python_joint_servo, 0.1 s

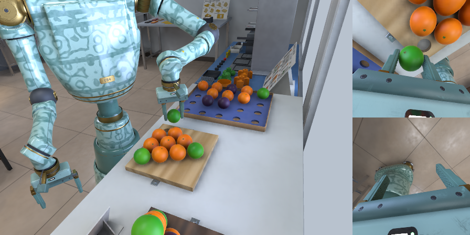R joints 5 -1 8 85 32 -105 25, 360 -283 767, 0 0 -100, 0 -100 0, 110. L joints 51 44 -78 114 87 -103 81, 354 179 925, 1 0 -100, -34 -94 0, 53. Torso joints 449. Base. Camera 1024 -159 1385, -75 39 -53, 49 87 -6
right.servo_j([0.081, -0.013, 0.146, 1.491, 0.563, -1.841, 0.437])
right.gripper.move(0.110)
left.servo_j([0.888, 0.765, -1.362, 1.997, 1.522, -1.798, 1.419])
left.gripper.move(0.053)
torso.move(0.449)
base.move(0.000, 0.000, 0.000)

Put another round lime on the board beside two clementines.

left.servo_j([0.869, 0.669, -1.388, 1.920, 1.481, -1.792, 1.420])
left.gripper.move(0.051)
